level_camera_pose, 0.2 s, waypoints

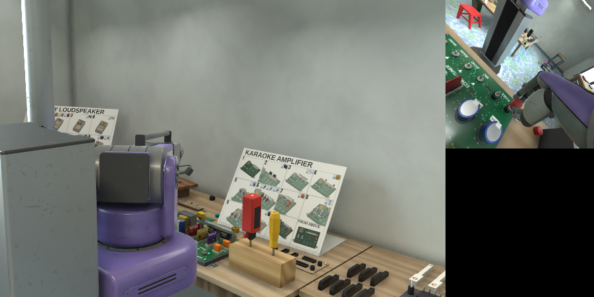R -213 572 1584, 1 100 0, -54 0 -84, 13, tips 15 34 122, 24 61 123, 7 62 122, -8 29 64, -17 31 57. Base. Camera 646, 1 21 98, 100 -3 0
R447643646501600500446500416013t500500500i500500500m500500500r500500500l500500500 B500500500

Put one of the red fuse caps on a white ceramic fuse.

R447644646501600500446501416000t501514495i499493498m500491496r500500499l501500502
